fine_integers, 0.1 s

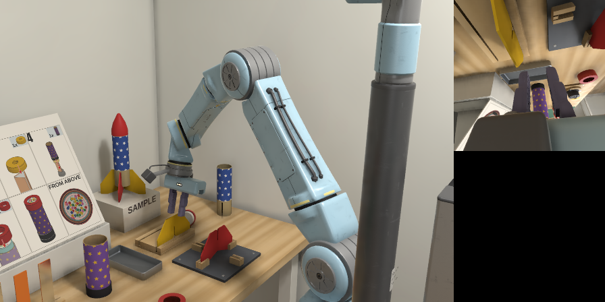R 551 -100 114, 0 26 -97, -100 -1 0, 22. Camera -258 825 660, 54 -78 -30, -82 -57 1
55110,-10040,11356,-20906,20771,2748,2200

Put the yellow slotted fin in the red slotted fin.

57578,-9981,11456,-20880,20756,2694,2200
